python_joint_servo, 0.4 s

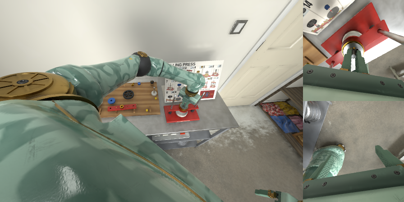R joints 24 65 -53 89 85 -73 42, 351 -449 843, 0 0 -100, 0 -100 0, 110. L joints 75 18 -100 67 103 -82 72, 513 113 922, 0 0 -100, -8 -100 0, 11. Torso joints 454. Base. Head 40 55. Camera 88 46 1481, 44 37 -82, 64 -77 0
right.servo_j([0.420, 1.131, -0.929, 1.547, 1.476, -1.279, 0.725])
right.gripper.move(0.110)
left.servo_j([1.305, 0.307, -1.743, 1.169, 1.798, -1.439, 1.259])
left.gripper.move(0.011)
torso.move(0.454)
base.move(0.000, 0.000, 0.000)
head.move(0.695, 0.954)

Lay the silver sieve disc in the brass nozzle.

left.servo_j([1.286, 0.299, -1.742, 1.145, 1.782, -1.422, 1.241])
left.gripper.move(0.000)
